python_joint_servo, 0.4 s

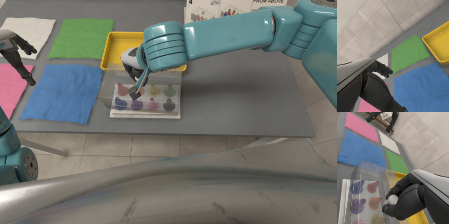R joints 81 20 -90 118 39 -76 66, 415 34 145, 5 -1 -100, 82 58 3, 13, tips 16 31 124, 21 57 126, 4 60 125. L joints 29 19 6 122 14 -109 12, 482 330 182, 0 0 -100, -98 -19 0, 96, tips 15 12 123, 21 -106 124, 4 -106 125. Torso joints 334. Base. Head -9 66. Camera 118 -9 546, 40 -6 -91, -15 -99 0
right.servo_j([1.408, 0.347, -1.575, 2.061, 0.675, -1.332, 1.150])
right.gripper.move(0.013)
right.move_thumb(0.016, 0.031, 0.124)
right.move_index(0.021, 0.057, 0.126)
right.move_middle(0.004, 0.060, 0.125)
left.servo_j([0.512, 0.331, 0.103, 2.132, 0.249, -1.911, 0.209])
left.gripper.move(0.096)
left.move_thumb(0.015, 0.012, 0.123)
left.move_index(0.021, -0.106, 0.124)
left.move_middle(0.004, -0.106, 0.125)
torso.move(0.334)
base.move(0.000, 0.000, 0.000)
head.move(-0.150, 1.149)

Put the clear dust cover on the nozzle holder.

right.servo_j([1.378, 0.346, -1.612, 2.039, 0.626, -1.298, 1.160])
right.gripper.move(0.000)
right.move_thumb(0.019, 0.054, 0.116)
right.move_index(0.020, 0.042, 0.120)
right.move_middle(0.005, 0.050, 0.120)
left.servo_j([0.510, 0.331, 0.103, 2.131, 0.248, -1.908, 0.209])
head.move(-0.151, 1.149)
